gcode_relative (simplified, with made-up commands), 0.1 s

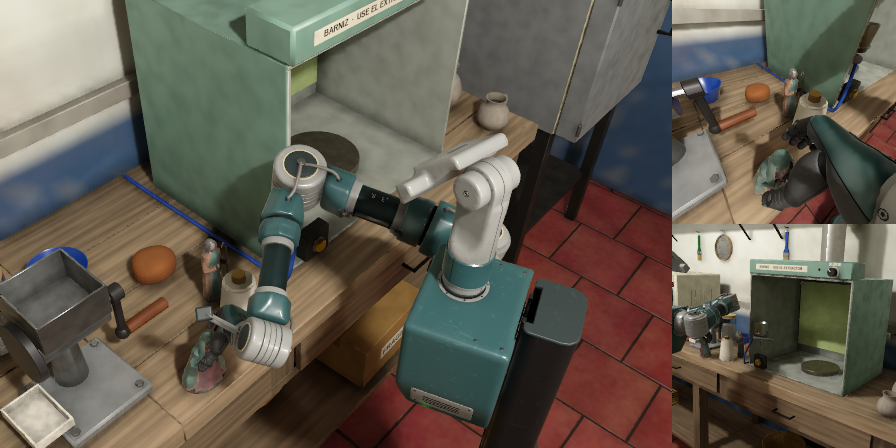R 466 100 112, 53 17 -83, 31 -95 0, 78, tips 15 0 125, 21 93 126, 4 93 125, -12 93 122, -28 94 107. Camera -26 810 1183, 25 -70 -67, -92 -38 5

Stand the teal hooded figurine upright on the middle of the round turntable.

G91 G1 X2.9 Y0.9 Z-4.6 A0.0 B0.0 C0.0 S58.0
M100 (thumb) 0.1 1.4 0.1
M100 (index) 0.0 -1.9 0.0
M100 (middle) 0.0 -3.0 0.0
M100 (ring) 0.0 -2.9 0.0
M100 (little) -0.8 -2.3 0.0
